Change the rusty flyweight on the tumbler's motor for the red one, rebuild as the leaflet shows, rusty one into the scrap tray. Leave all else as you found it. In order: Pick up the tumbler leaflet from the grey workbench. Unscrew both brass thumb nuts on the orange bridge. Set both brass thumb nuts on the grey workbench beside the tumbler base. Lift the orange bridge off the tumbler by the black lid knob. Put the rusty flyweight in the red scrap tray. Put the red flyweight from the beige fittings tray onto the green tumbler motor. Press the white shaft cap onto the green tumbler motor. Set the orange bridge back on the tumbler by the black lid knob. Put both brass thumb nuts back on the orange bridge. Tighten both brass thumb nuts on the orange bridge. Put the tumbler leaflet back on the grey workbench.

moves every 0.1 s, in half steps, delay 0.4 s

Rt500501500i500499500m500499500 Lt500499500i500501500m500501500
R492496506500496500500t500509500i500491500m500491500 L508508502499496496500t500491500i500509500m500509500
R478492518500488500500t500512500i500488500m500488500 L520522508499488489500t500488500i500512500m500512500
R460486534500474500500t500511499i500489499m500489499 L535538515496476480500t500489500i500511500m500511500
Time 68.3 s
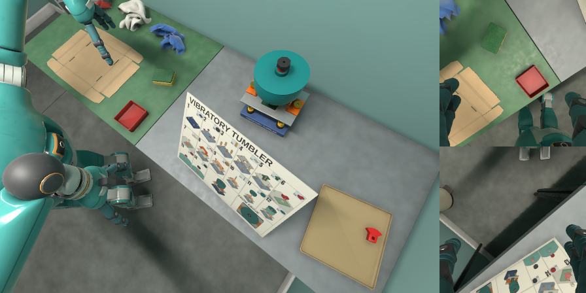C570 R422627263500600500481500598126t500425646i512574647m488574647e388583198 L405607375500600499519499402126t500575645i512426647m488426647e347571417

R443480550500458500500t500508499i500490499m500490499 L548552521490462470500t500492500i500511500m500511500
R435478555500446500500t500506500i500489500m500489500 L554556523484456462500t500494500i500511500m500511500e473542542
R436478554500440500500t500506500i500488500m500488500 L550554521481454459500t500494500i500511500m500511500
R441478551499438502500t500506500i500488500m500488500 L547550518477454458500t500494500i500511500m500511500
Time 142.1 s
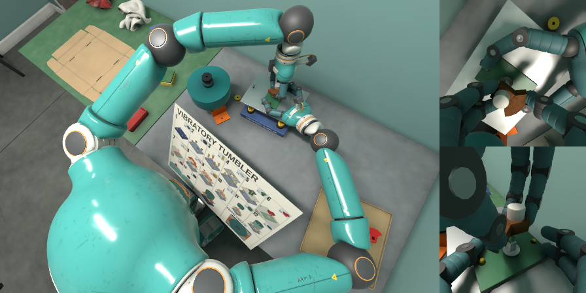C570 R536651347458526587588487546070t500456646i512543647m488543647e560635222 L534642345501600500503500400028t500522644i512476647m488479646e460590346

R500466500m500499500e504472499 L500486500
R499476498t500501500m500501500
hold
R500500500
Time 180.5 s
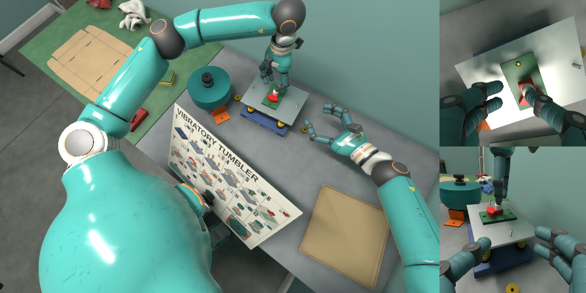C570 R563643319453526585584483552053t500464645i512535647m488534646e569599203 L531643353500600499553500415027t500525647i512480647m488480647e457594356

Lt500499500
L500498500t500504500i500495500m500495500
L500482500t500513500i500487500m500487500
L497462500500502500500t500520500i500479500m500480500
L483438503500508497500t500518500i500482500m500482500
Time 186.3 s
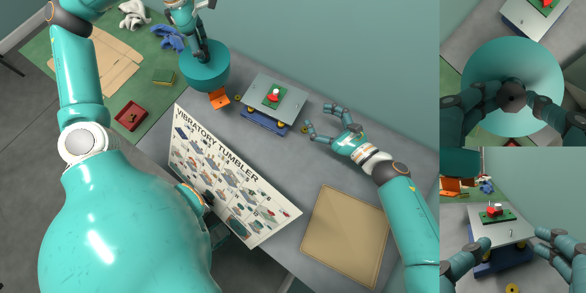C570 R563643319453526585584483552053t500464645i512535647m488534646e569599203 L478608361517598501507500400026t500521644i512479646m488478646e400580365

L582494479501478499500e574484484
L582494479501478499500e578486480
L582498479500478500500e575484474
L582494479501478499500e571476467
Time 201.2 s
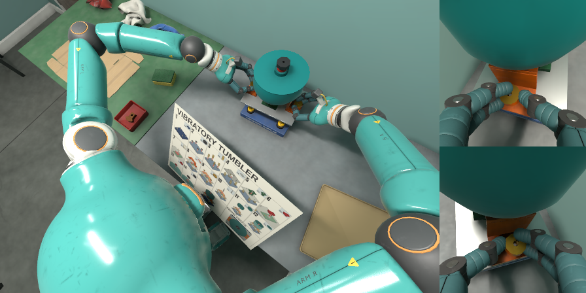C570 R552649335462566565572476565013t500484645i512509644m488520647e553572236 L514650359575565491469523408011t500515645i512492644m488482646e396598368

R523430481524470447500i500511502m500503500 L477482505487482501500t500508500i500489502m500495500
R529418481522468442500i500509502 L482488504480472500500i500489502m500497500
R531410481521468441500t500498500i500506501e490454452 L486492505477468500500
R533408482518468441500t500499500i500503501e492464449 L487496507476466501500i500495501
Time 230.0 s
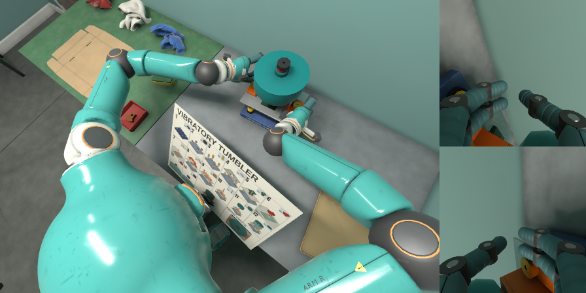C570 R560647331559547566469588465014t500484646i512515647m488516647e556579237 L523648373577548543542412523013t500516645i512485646m488487646e406623367

R467500504m500498500 L530500488m500501500
R455498485e493486504 L542500501
R445498475m500501500 L554502507m500501500
R441500471m500503500 L558506508
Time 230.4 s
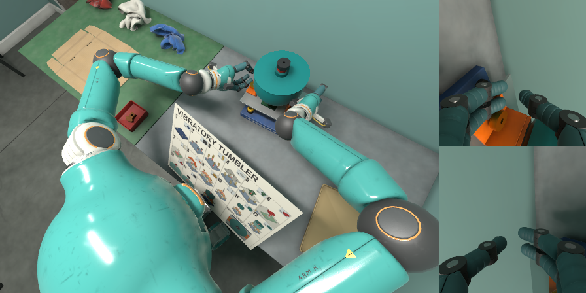C570 R568648341559547565468588465015t500484646i512515647m488517647e554582242 L512649366577547543541412523015t500516645i512485646m488484647e397622367

R443500472m500504500 L562506510
R447500471m500506501 L556506510
R472500468m500508502e504490487 L528506517m500496502
R502500468m500509502e510490476 L497506525e489496500
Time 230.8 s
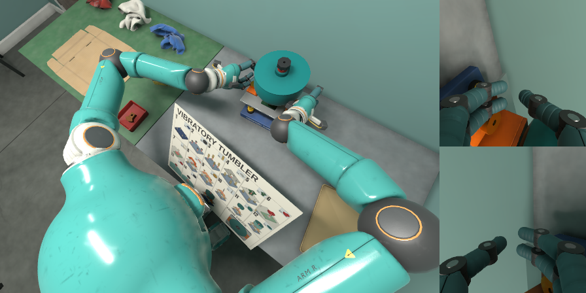C570 R564647338559546566470589464012t500484646i512515647m488511646e554580241 L517648369576548545543412522013t500516645i512485646m488486646e403623367

R522508476 L457512516e458490499
R527514491 L436518497m500496501e441490496
R518516502m500499500 L442520483e448494495
R511510506m500497500 L459510481m500498500
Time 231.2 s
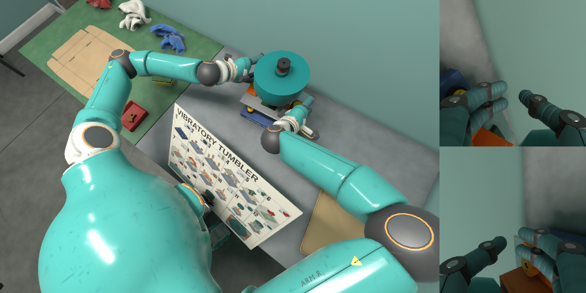C570 R558647331559547566470588465012t500484646i512515647m488511646e555579238 L526649373577548542543412522013t500516645i512485646m488487646e408624368

L478508488m500501499
hold
R500500500 Lm500501500
hold
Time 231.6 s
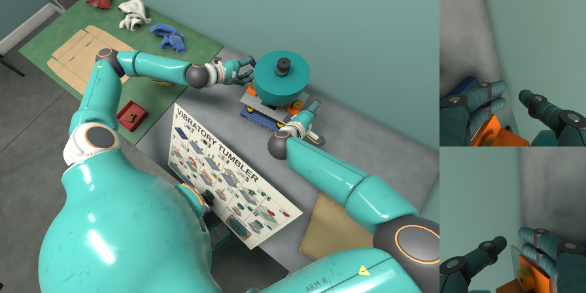C570 R563650328559547566469588465016t500484646i512515647m488518647e557580235 L515651374577547543541412523015t500516645i512485646m488484647e398622367

R501500501
R508496511 L497498497
R518492524 L493492493
R526488536 L490488490500498500500
R528488543e490500518 L490488487
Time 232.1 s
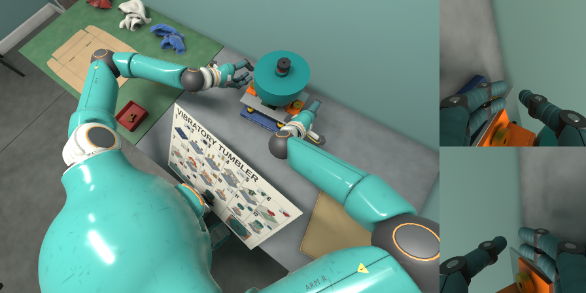C570 R563651329559547566468588465014t500484646i512515647m488515647e557581236 L512652372577547544541412523014t500516645i512485646m488485647e395621367

R516490543e485496522 L496490482500498500500
R501492538 L503494477
R484498532 L515498469
R473500524 L522500471
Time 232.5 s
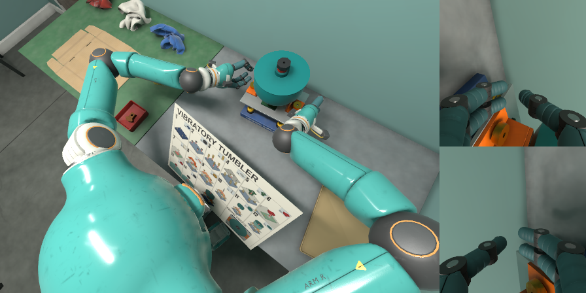C570 R567649333559547566468588465014t500484646i512515647m488515647e556581237 L511651371576547544541412524014t500516645i512485646m488485647e395621367

R463502502 L531500489
R451502486e496490501 L544498499
R441502476m500503500e494488503 L554498507
R433504468501500504500e496490501 L555504511
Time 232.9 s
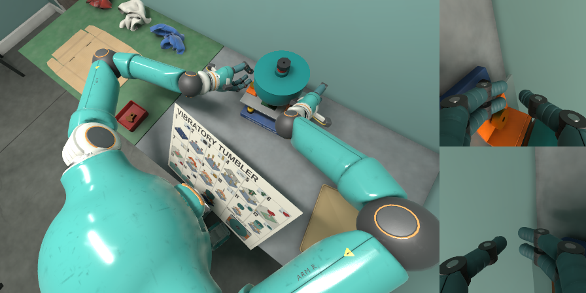C570 R568647341559547565469588465014t500484646i512515647m488515647e553581242 L512649366576547545541412524014t500516645i512485646m488485647e398622367

R440500469m500507501e496490501 L556506510
R445498472m500508501 L554504509m500497501
R467500474m500509501 L531504512m500496501
R495500480m500509501 L504504513m500496502e497500500
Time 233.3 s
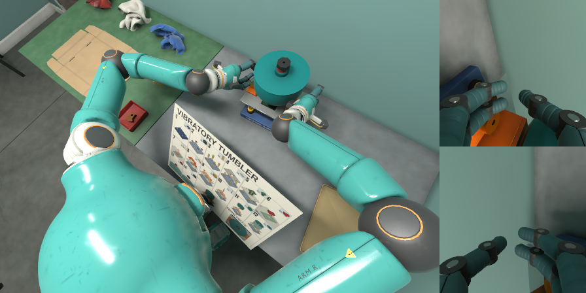C570 R564647338559547566470588464012t500484646i512515647m488510646e554580241 L517648369575548546542412523013t500516645i512485646m488487646e403624367

R520502506m500509501 L472504499
R540504536 L449506482
R547504552e493510518 L438506468m500496501
R541500554m500503501e487510527 L441506465m500494501
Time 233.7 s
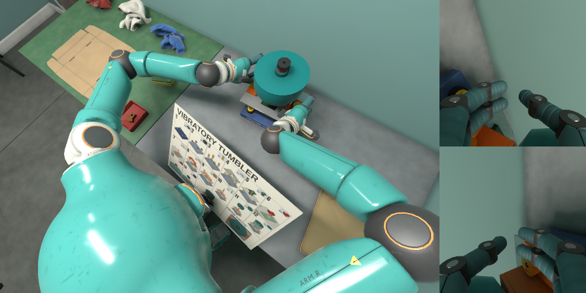C570 R558647331559546566470589465013t500484646i512515647m488512646e554578239 L525648373576548543543412522013t500516645i512485646m488487646e408624367

R513500545m500501501e485510528 L471502464m500496501
R485502528m500498501e487508524 L505498468m500500499
R466502502e493498510 L530500488m500502499
R452500485m500500501e496490501 L545498501
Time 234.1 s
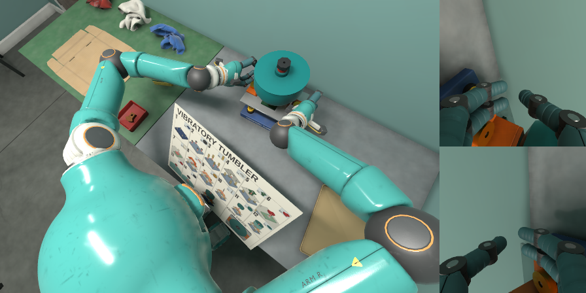C570 R565648336558547566469588465016t500484646i512515647m488519646e555580239 L516649370576547544541412524013t500516645i512485646m488486647e400623367

R442500475 L555500508
R440502472 L558504511m500501501
R441502471m500505501 L562506512m500500501
R445500472m500506501 L561508514e545518498
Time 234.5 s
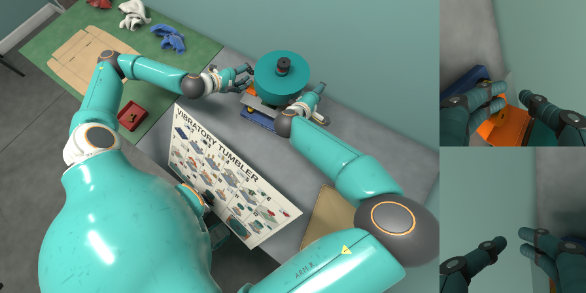C570 R567647341559547566470588464014t500484646i512515647m488515647e553581243 L513649366575548546541412524014t500516645i512485646m488484646e400623367

R469500468m500508501 L531506518m500498502
R501500469m500509501e512490475 L498504524
R520508478m500508501 L464512515m500497502
R527516491 L441518496
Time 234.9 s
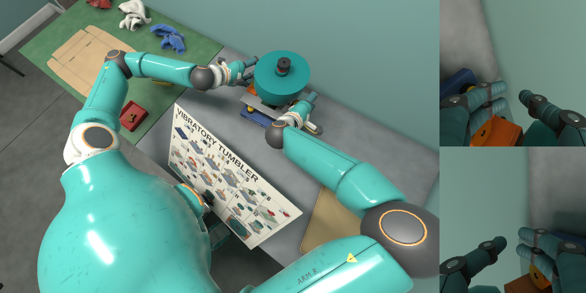C570 R561647334560546566471589464012t500484646i512515647m488511646e554579240 L521648371575548545543413523013t500516645i512485646m488487646e406624367

R520516500m500499500 L441520482m500495501
R510510504m500497500 L458512482m500498500
R504506504 L479506490m500500499
R501504501m500498500 L494504497
